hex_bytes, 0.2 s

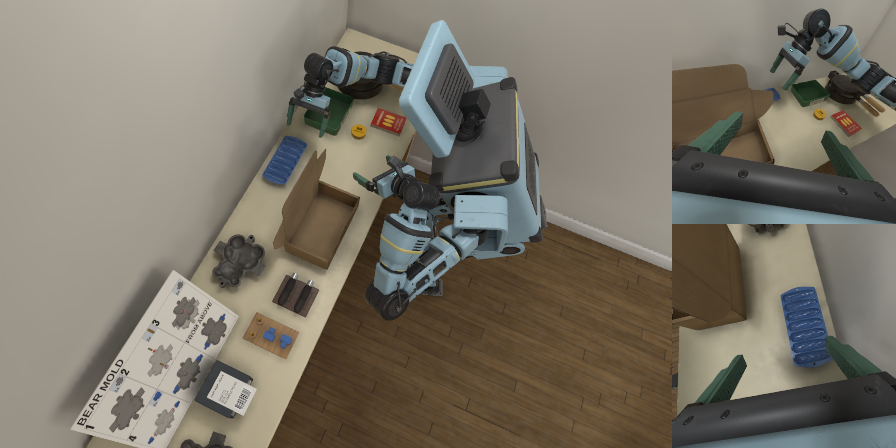R -54 1245 930, -21 84 -50, -92 0 39, 110. L 154 1105 687, -51 50 70, 83 8 55, 110. Base. Camera 1399, 4 91 42, 100 -4 0

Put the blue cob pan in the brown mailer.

8649419B47E17D97F6000800800800800800800000800800800
